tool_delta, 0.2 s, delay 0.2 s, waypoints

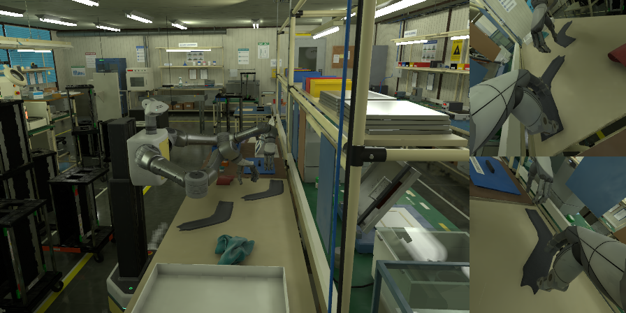R 59 658 1855, 4 100 2, 88 -4 47, 60, tips 12 13 134, 25 89 135, 7 89 135, -11 90 131. L 196 658 2113, -1 100 -3, 10 4 99, 61, tips 12 -12 134, 25 -90 135, 6 -90 135, -11 -90 131. Base. Camera 1560, 0 27 96, 100 1 0

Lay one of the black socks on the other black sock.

R503499498500500500501t500500500i500500500m500500500r500500500 L502501499501499499501t500500500i500500500m500500500r500500500 B513492500
